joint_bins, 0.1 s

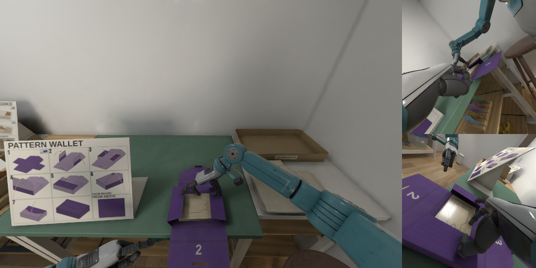R joints 64 19 -61 79 84 -73 -35, 479 -13 887, -16 0 -99, 8 100 -1, 73, tips 16 17 107, 27 138 102, 5 71 126. L joints -32 77 -14 130 9 11 33, 295 200 864, 27 -46 -85, -51 68 -53, 0, tips 32 -78 94, 28 -110 121, 5 -41 64. Torso joints 307. Base. Camera 158 1 1384, 84 0 -54, 1 -100 0

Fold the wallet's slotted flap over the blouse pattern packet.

128 128 128 127 128 128 127 194 128 128 128 128 128 128 128 129 128 140 115 111 115 114 145 126 0 128 128 128 128 128 128 128 128 128 129 128 128 128
